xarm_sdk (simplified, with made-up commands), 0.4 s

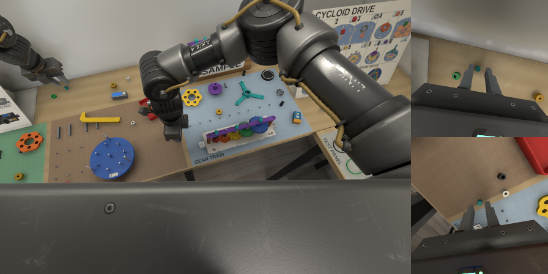R 392 94 39, 0 0 -100, 100 2 0, 25. L 636 581 39, 25 7 -97, 27 -96 0, 26. Base. Camera 111 0 629, 42 0 -91, -1 -100 0
right.set_servo_cartesian([392.1, 94.0, 38.7, -180.0, 0.3, 91.2])
right.set_gripper_position(193)
left.set_servo_cartesian([636.3, 581.0, 38.8, 179.9, -14.8, 16.0])
left.set_gripper_position(201)
base.move(0.0, 0.0, 0.0)

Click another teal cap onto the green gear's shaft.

right.set_servo_cartesian([392.3, 92.4, 38.3, -180.0, 0.3, 91.2])
left.set_servo_cartesian([636.2, 580.9, 38.9, 179.9, -14.8, 15.9])
